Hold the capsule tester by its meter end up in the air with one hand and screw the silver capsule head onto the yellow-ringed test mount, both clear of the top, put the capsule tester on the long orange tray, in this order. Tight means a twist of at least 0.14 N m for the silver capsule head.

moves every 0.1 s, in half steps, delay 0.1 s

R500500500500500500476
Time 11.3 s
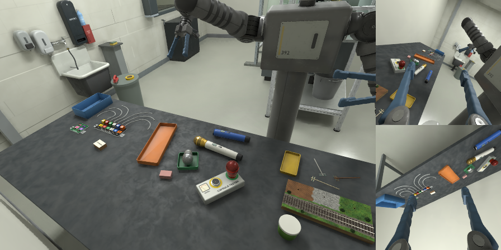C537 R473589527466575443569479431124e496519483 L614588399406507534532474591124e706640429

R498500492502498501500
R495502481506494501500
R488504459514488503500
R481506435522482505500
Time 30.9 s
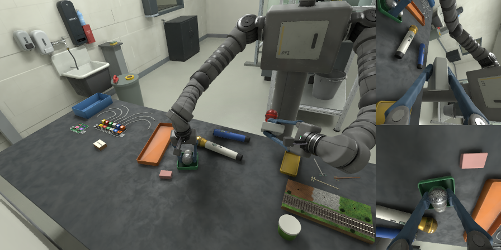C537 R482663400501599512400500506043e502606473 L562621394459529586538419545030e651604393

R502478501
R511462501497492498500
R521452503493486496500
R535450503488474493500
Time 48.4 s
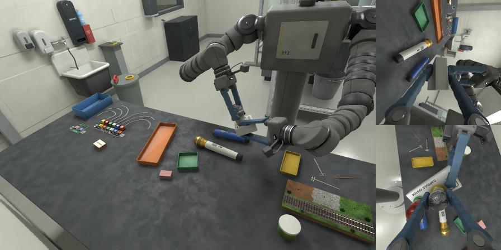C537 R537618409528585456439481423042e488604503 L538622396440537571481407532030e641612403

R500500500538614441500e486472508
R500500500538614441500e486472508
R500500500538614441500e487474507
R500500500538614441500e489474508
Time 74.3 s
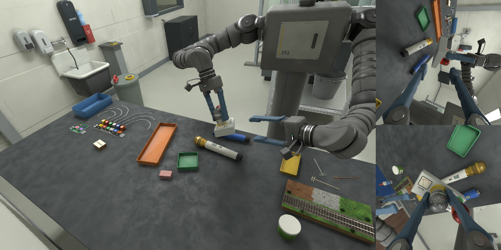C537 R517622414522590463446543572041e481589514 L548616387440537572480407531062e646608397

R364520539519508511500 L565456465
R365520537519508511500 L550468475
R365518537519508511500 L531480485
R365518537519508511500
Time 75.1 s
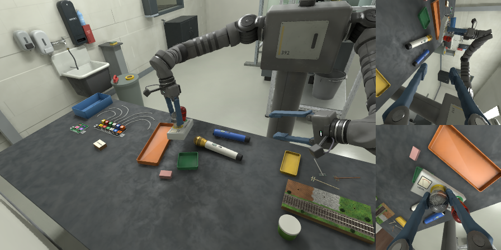C537 R471630427509598483449519584041e479582519 L560608380440537572480407531062e656604392

R368518536519508511500
R370520535519506511500
R386526532517506510500
R407534526513504510500
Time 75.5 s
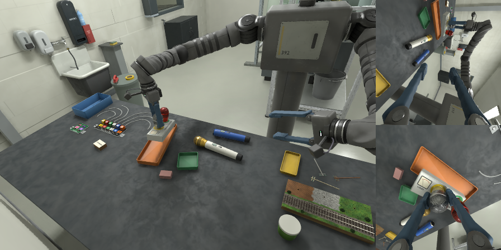C537 R448634433504600494452507587041e479583513 L560608380441537572480407531062e656604392

R440536517508504507500
R468534508504502505500
R487524502
hold
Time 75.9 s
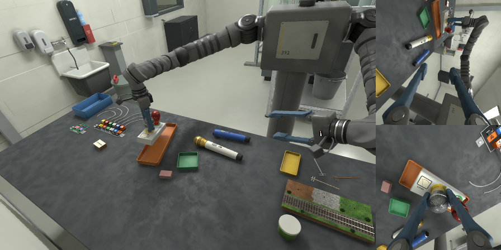C537 R438640436500600499453501588041e480584508 L560608380441537572480407531062e656604392

R501502498
hold
hold
hold
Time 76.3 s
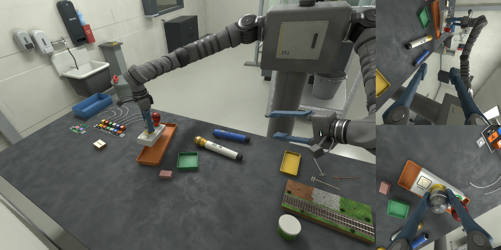C537 R438642436500600499453501588041e480585508 L560608380441537572480407531062e656604392

hold
hold
R500494500
hold
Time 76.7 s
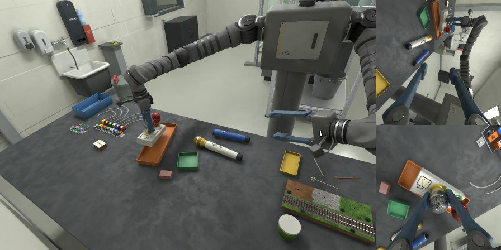C537 R438642436500600499453501588041e480585508 L560608380441537572480407531062e656604392

hold
hold
R513494498
R524496498500498500500
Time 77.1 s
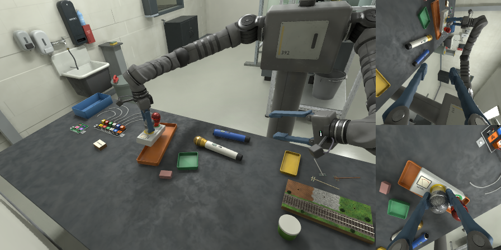C537 R438641436500600499453501588041e480585508 L560608380441537572480407531062e656604392

R540498495500496500500
R546504496
R537516495503496499500
R523526499
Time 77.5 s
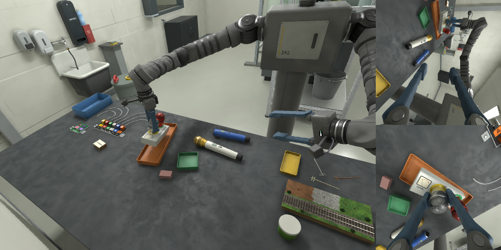C537 R444642435499600498452501588041e480585510 L560608380441537572480407531062e656604392

R508530498
R499528497
R491522495
R489520491
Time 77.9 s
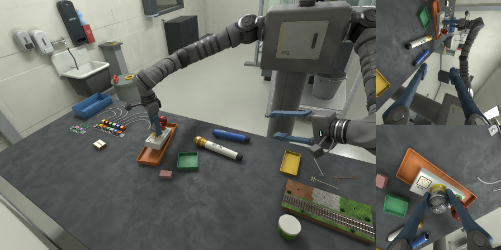C537 R446647434500600500451500587041e481587511 L560608380441537572480407531062e656604392

R485520489
R487520490
R488518493
R490516494
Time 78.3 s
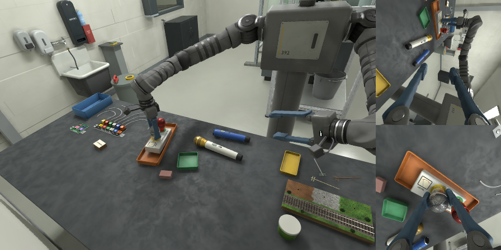C537 R443651433500600500451500587041e482589507 L560608380441537572480407531062e656604392

R493512496
R497508498
R498504499
hold
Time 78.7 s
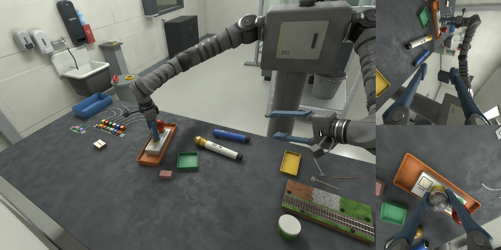C537 R442653432500600500451500587041e482590506 L560608380441537572480407531062e656604392

hold
hold
hold
R500500500498500499514
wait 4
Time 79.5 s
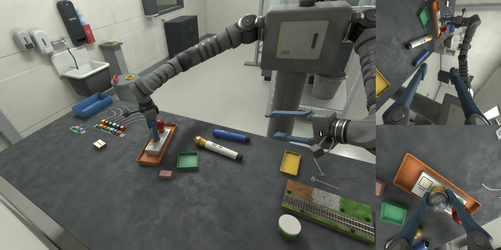C537 R442653432500600499451500587048e482590506 L560608380440537572480407531062e656604392

hold
R500494500
R500484500
R500464500
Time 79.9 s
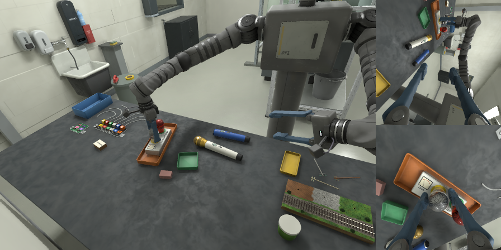C537 R442653432500600499451501587055e482590506 L560608380441537572480407531062e656604392

R500442500499500502500
R505426503497500505500
R511420509494500510500
R519424515489500516500
